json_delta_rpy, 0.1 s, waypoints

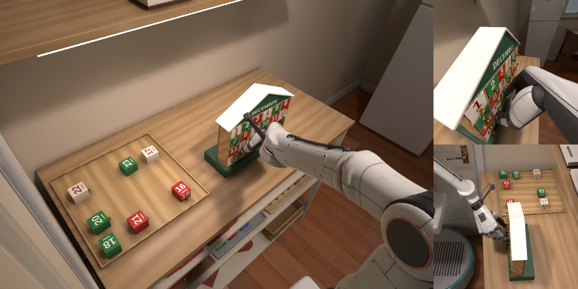R 594 -213 129, 57 11 -82, 19 -98 0, 31, tips 21 30 176, 21 104 178, 9 62 105, -14 57 94, -30 55 84. Base. Camera 89 345 852, 55 -44 -71, -58 -81 6

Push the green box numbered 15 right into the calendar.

{"arm": {"position": {"x": -26.0, "y": 21.2, "z": -6.1}, "rotation": {"roll": 0.1, "pitch": -0.4, "yaw": 0.9}, "thumb": {"thumb_x": 0.1, "thumb_y": -0.1, "thumb_z": 0.0}, "index": {"index_x": 1.8, "index_y": -1.9, "index_z": 0.2}, "middle": {"middle_x": -0.2, "middle_y": 0.3, "middle_z": 0.5}, "ring": {"ring_x": -0.1, "ring_y": -0.1, "ring_z": 0.0}, "little": {"little_x": -0.3, "little_y": 0.1, "little_z": -0.5}}}
